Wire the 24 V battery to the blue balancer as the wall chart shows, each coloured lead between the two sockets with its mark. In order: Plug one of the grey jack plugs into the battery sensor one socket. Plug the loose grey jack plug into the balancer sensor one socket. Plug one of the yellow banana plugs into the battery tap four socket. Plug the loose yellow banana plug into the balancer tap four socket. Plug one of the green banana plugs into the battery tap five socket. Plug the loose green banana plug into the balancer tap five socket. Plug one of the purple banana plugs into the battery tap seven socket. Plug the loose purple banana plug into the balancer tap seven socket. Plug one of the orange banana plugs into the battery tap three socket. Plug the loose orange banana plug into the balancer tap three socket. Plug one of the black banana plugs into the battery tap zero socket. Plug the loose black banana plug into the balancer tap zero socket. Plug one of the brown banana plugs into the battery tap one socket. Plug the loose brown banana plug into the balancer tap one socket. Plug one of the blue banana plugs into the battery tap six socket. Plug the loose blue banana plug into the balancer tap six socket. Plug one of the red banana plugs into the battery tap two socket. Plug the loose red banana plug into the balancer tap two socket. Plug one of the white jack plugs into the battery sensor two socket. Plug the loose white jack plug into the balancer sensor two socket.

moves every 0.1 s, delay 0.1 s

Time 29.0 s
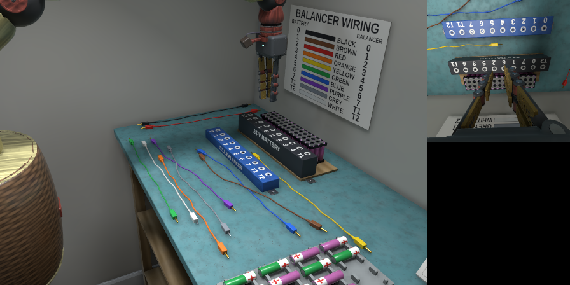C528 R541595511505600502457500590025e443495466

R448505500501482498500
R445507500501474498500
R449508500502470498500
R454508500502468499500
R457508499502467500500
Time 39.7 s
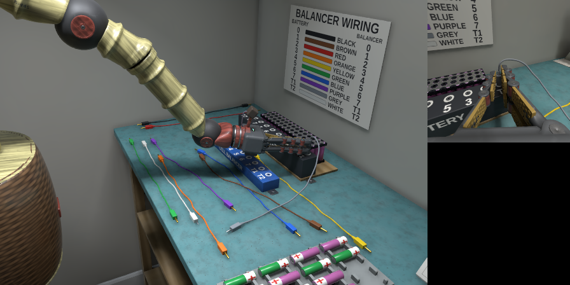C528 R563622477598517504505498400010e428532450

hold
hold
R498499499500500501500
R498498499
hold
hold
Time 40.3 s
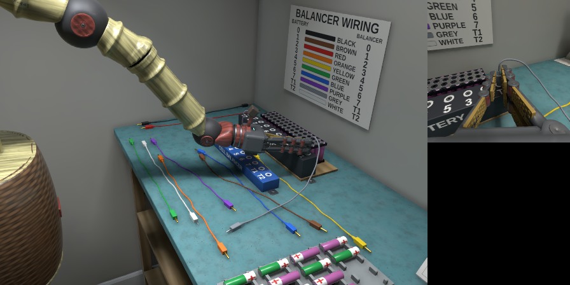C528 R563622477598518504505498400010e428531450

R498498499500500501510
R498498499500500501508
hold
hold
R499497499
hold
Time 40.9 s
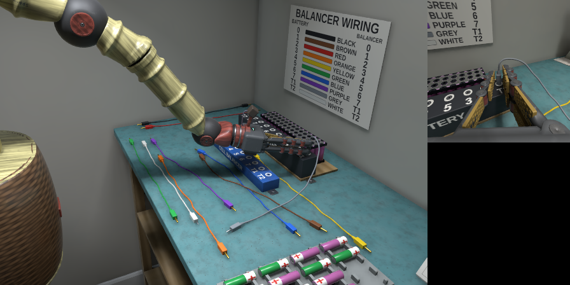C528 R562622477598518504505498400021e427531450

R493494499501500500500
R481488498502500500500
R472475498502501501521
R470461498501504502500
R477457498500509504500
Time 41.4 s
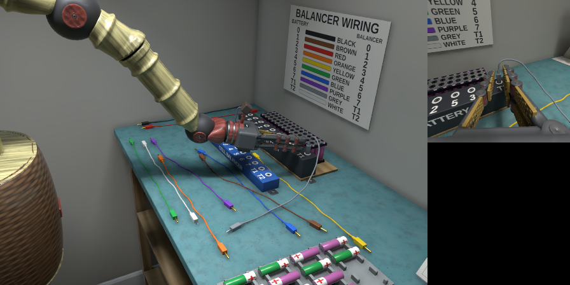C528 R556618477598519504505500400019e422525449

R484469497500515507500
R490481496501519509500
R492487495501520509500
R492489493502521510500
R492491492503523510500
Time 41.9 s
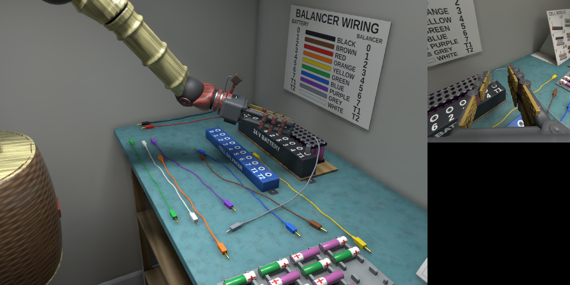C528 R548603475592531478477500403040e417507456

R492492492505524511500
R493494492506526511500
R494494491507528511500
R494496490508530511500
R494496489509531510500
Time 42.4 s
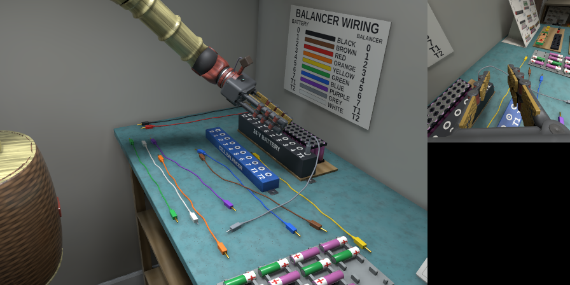C528 R545600471571548449441501419040e423503464

R495496489509531508500
R495497489510531507500
R494498489510532506500
R494498488511532504500
R494499487511531503500
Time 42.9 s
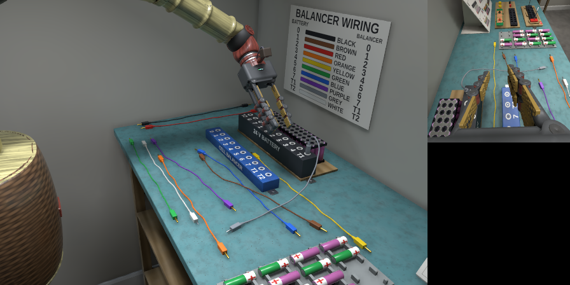C528 R542599467529566430408500461040e437509469

R494498486511531502500
R494499486512531501500
R493499486512531499500
R492499486511531498500
R491498486511531497500
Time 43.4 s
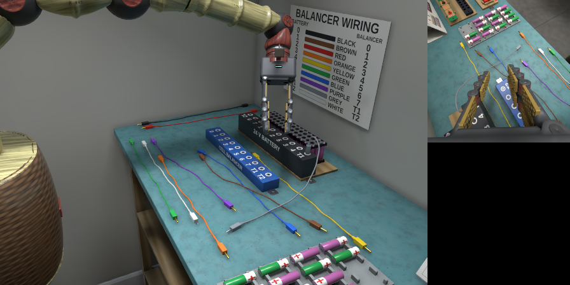C528 R540599461491579440401500515040e450519463

R492499486511531496500
R492498486510531494500
R491499487509532494500
R490498488508531493500
R490499489508531492500
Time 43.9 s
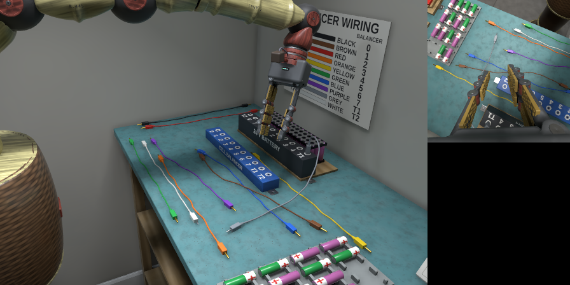C528 R536599455472590466424501565040e455518451

R490498490507531490500
R489499490506531490500
R489499491505530490500
R489499491504530490500
R490499491502531489500
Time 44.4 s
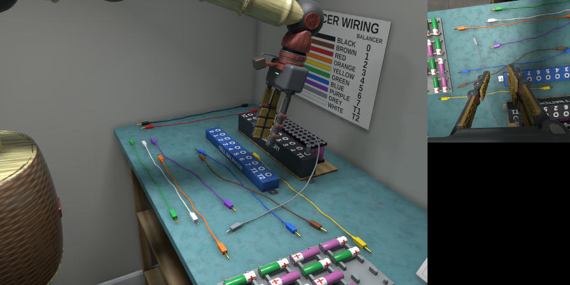C528 R532600450476597492469500595040e447505439

R490499493501531489500
R490498493499530489500
R490499494498530489500
R491499494497531489500
R491499494497531490500
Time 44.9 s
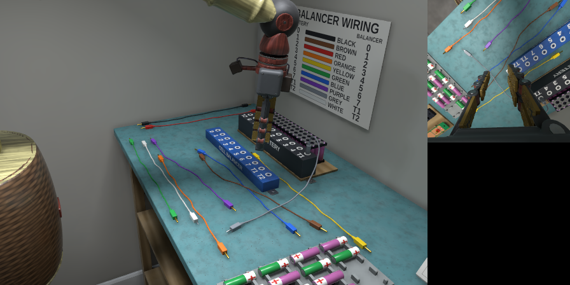C528 R527601445496600501529500596040e431491434

R492499494496531492500
R492500494495531494500
R493500494495532495500
R494499493495532495500
R494499492495532496500
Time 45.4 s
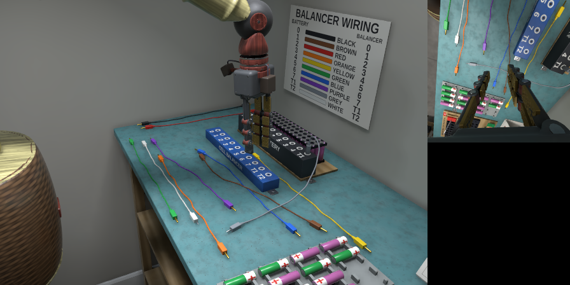C528 R524601442506600493571501570040e425487434

R494499492496532497500
R494499492497533498500
R495499492497533499500
R495499491498533500500
R496500490498533500500
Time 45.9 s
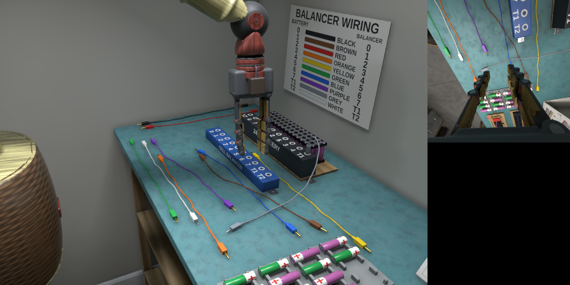C528 R521602438502598482599500514040e426488436

R495500489499533500500
R494500488500532500500
R494499487500532500500
R493500486500533500500
R492502485500533500500
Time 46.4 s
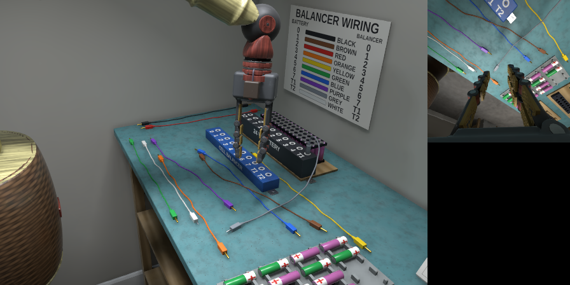C528 R519602432492598483590500457040e430491433

R491502482500533500500
R489504479500531500500
R486506477500527500500
R487505482500520500500
R492502490
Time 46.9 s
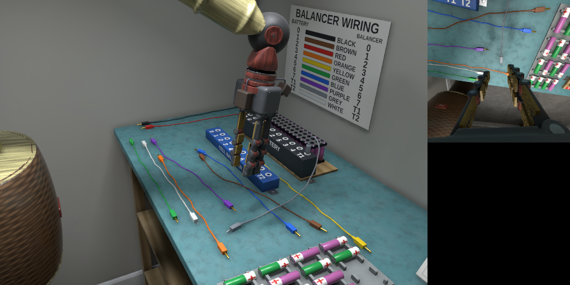C528 R515605423484598489559500419040e430491427

hold
Re496519502
Re496518501
hold
hold
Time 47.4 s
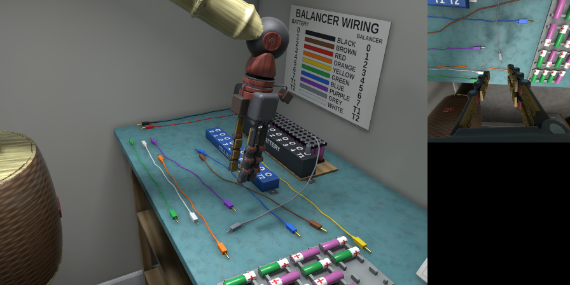C528 R514606420483598490552500414040e430492426

hold
R498498501
R498498502
R497498502
hold
hold
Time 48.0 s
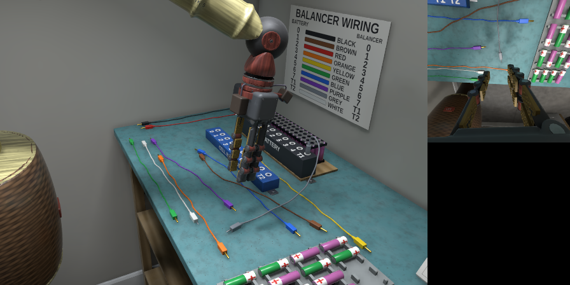C528 R513606421483598490552500414040e429492426

hold
R494504494500502500500
R491508488500504500500
R491507489
Re496514500
hold
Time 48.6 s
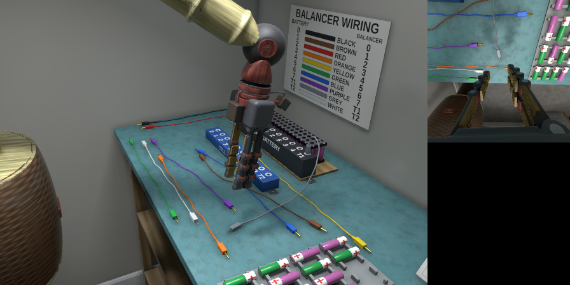C528 R511608417483598491549501413040e428493424

Re498512501
hold
hold
R500511501500499499485
R502525503500497499500
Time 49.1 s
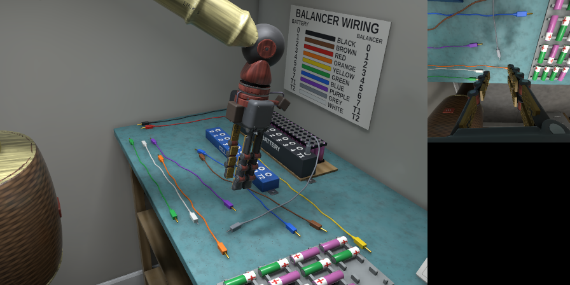C528 R511608417483598491549500413040e428494424

R504542505500494500500
R507549507500491499500
R506553506500491499500
R503548504500493498500
R500535501
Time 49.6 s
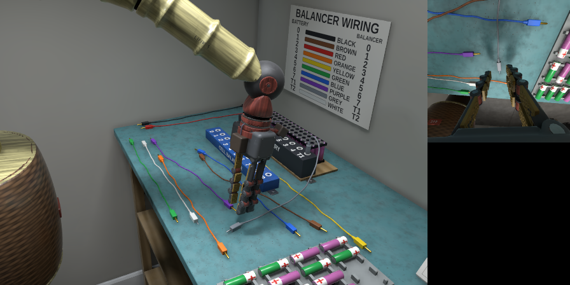C528 R514629419484598489558501418029e435505426

R498520500
R499508500
R498505500
hold
hold
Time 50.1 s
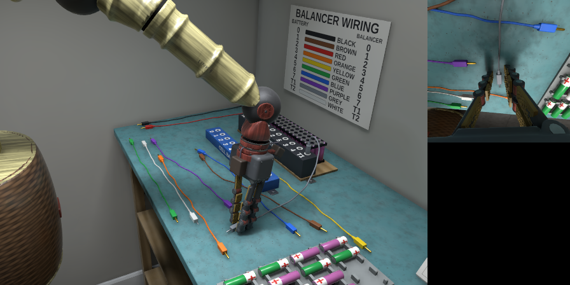C528 R514641419486598489560500420024e438511426

R499500501
R499500501500500500475
Re501511500
hold
hold
hold
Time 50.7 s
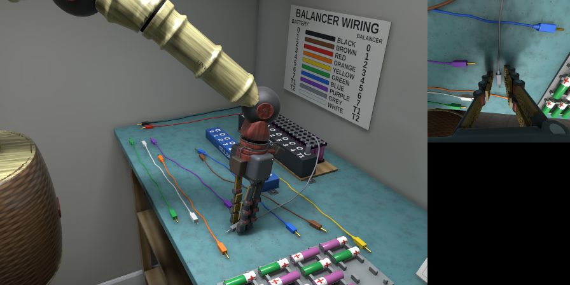C528 R514641419486598489560499420023e438512426

hold
hold
hold
hold
hold
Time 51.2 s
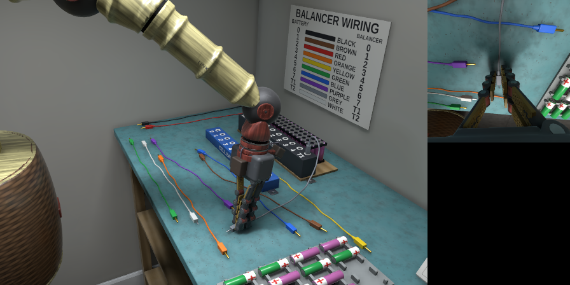C528 R515641420486598489560499420011e438512426

hold
hold
hold
hold
R498484500
R498466500
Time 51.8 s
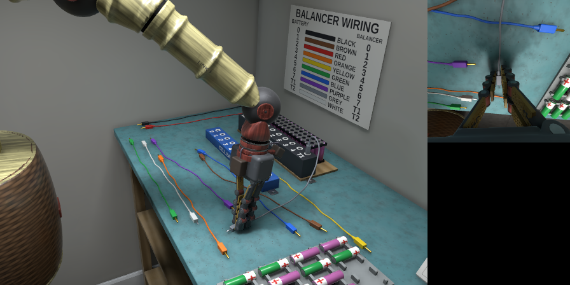C528 R514641420486598489560499420010e438512426

R499445500502499497500e484473498
R497436501505498494500
R499431505510497488500
R501433511515496482500
R505443522520495478500
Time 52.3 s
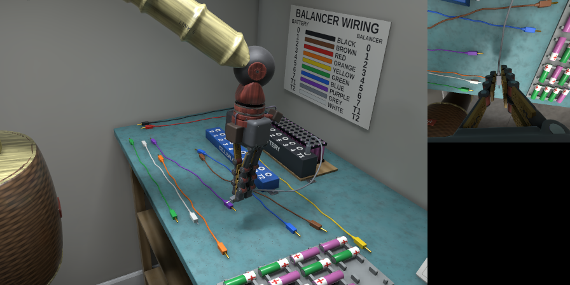C528 R514616420495600496562499422010e425495424

R508454532522495476500
R511468539522495476500
R513478542521496477500
R513486541520496479500
R513488538520496480500
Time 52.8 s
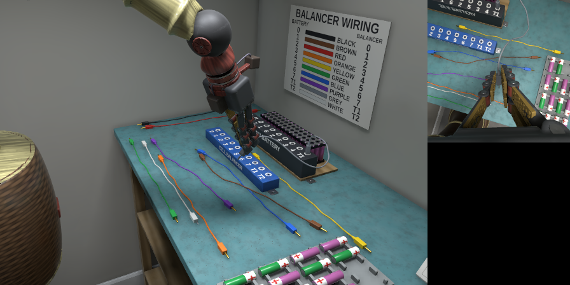C528 R518596436533589531568500427010e403485422

R512490534519497482500
R510492532517497483500
R510494531516498484500
R510497531516498484500
R510505531517499484500
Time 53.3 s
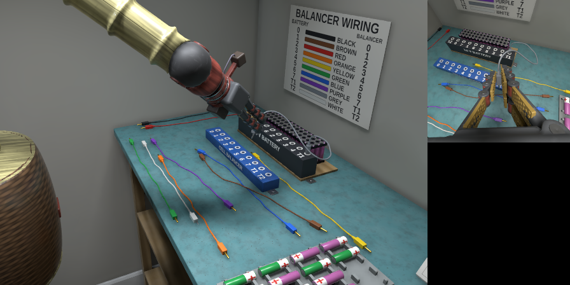C528 R525592455555560558572500431010e397498422

R510514529517500484500
R508529522516500485500
R506540516515500485500
R504547510513501488500
R502551505509501491500
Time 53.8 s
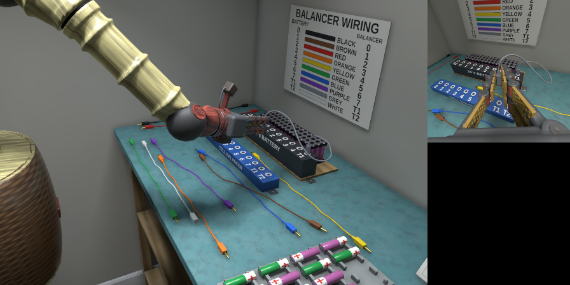C528 R530602467565530570573500432010e408509422

R500547502505501495500
R498535501
R498520501501500499500
R498510501
R499506501
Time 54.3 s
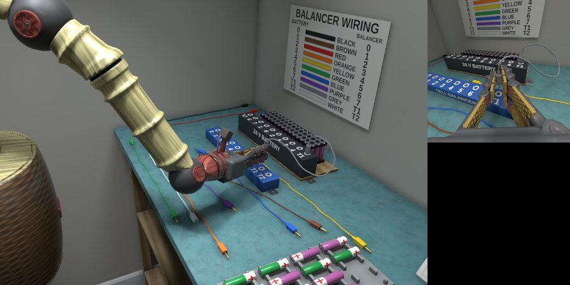C528 R531622468568518571573500431010e419527422

R500502501
hold
hold
hold
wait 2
R497499502499500500500
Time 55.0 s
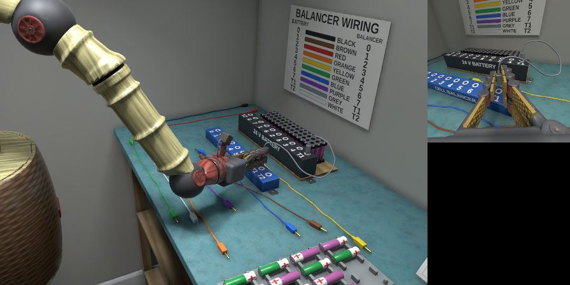C528 R531624468568518572573500431010e420529422

R497501502
R497503502499500501500
R498504501
R499504501
R499504500
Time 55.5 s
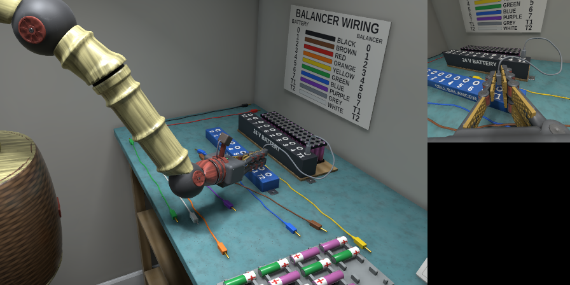C528 R530627469567519571573500431010e420529422

R499503500
R498505500
R498507500
R497508500
R497507500
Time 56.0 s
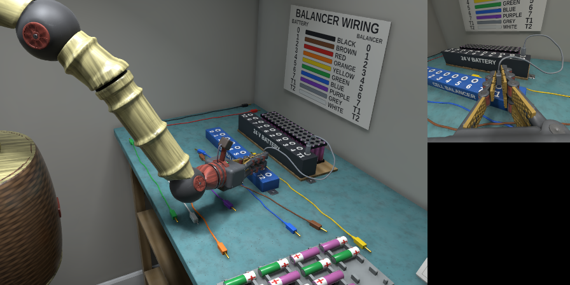C528 R531629469567518571573500431010e422531422

R496507500
R496508500
R496510500
R496510499
R496511499
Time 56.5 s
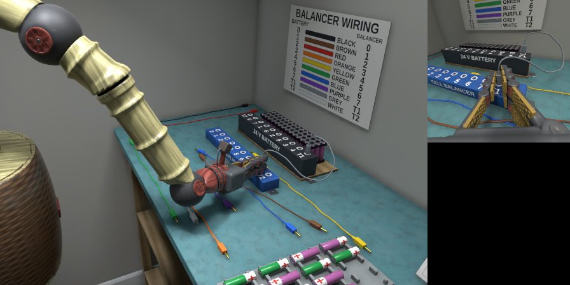C528 R531631469568517572573499431010e423533422

R496513499
R500499500500500500500
hold
hold
hold
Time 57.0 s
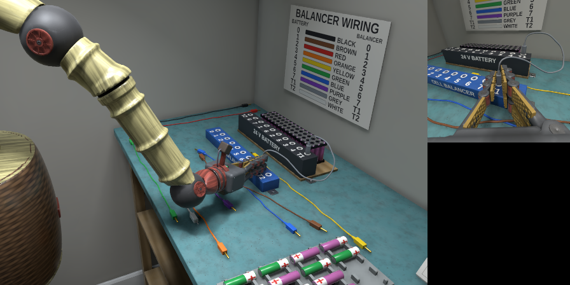C528 R531631469567517572573500432010e423534422

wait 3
R500498500
hold
R500497500
hold
hold
R499497500500500499510
R499497500500500499508
hold
hold
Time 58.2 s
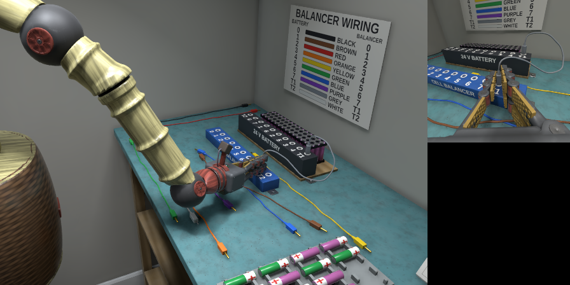C528 R531631469567517572573499432010e423533422

hold
R499499500
R494495495
R486488487500501501500
R481477481499499502504
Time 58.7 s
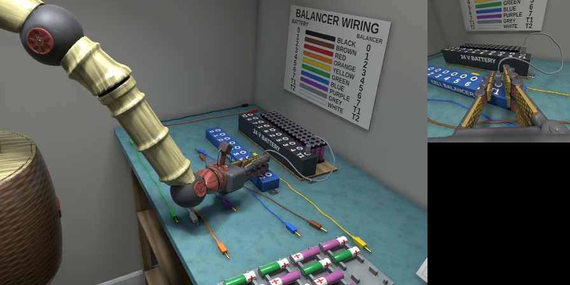C528 R530630468567517572573499432020e423533422

R481464481497495503500
R487461487494488504500
R494468494490481507500
R499480500487476508500
R502484503485473508500
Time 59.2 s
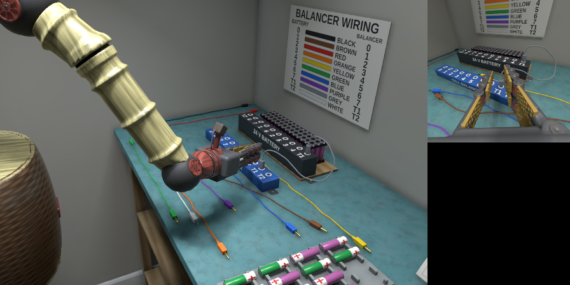C528 R523616461556526579582499442024e418518416

R502487506484472507500
R502488508483471505500
R501490510483471503500
R502492510483471502500
R502493511484471500500
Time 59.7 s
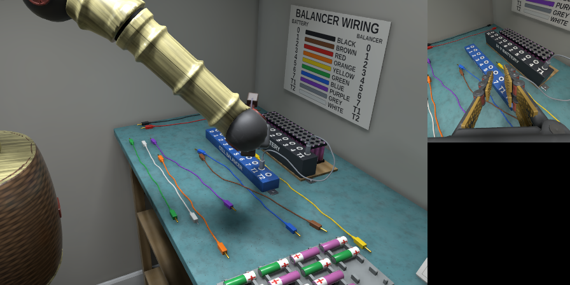C528 R525610464511553584599499487024e432512416

R501494511485470498500
R501495512486470497500
R500495512486471495500
R500496513487471494500
R499495512488471493500
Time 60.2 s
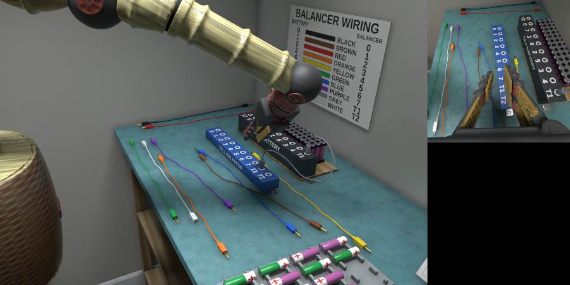C528 R526608469474573563592500539024e446517425

R499497512489471491500
R498497512489471490500
R498497511490470489500
R498497511491470488500
R498498510493471487500
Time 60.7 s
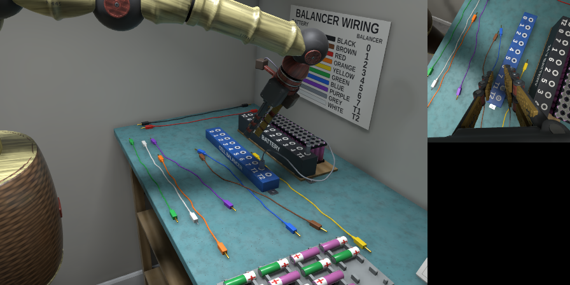C528 R527607475462588529560499580024e451520439

R497498509494471487500
R497498508496471486500
R498498508497471486500
R498498507498471486500
R498499507500471486500
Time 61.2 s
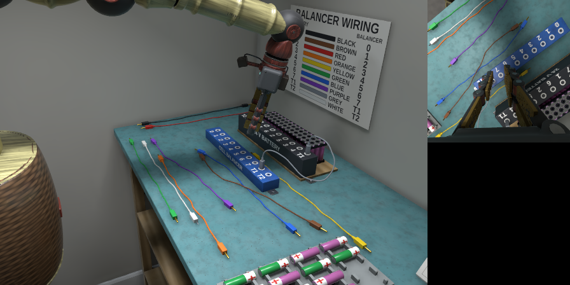C528 R526607480476597504512499599024e444514449

R498499506502471486500
R499499505503470486500
R500499505504470487500
R501500505505470489500
R502500505505469492500
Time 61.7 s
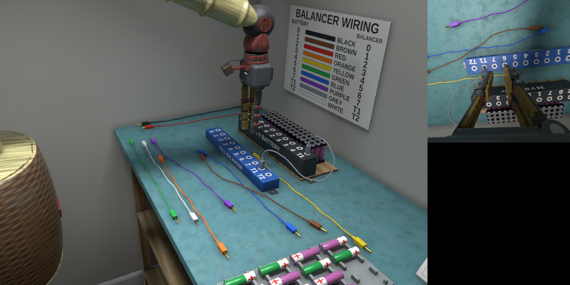C528 R526608483502600502455500589024e429504450

R503499504505469493500
R503500505505468495500
R503499505505468496500
R504500506504467497500
R504500507503467499500
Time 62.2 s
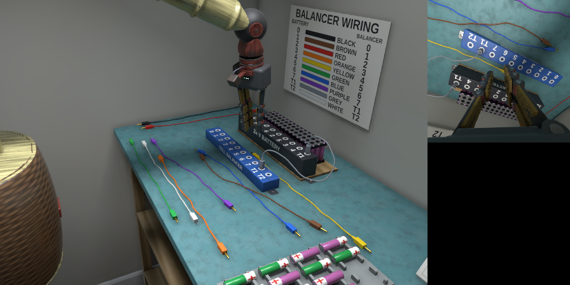C528 R528609486508599514414500551024e429503447

R504500508501467500500
R505500509500468500500
R505500510500468499500
R505501512501467499500
R505502514501469500500
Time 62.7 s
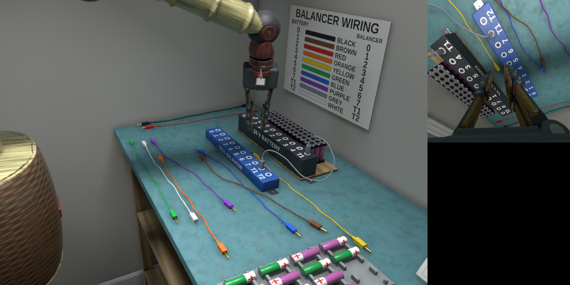C528 R531610491499598517400500496025e437509450

R505504515500472500500
R505506516500479500500
R504510516500486499500
R502509511500493499500
R500504505
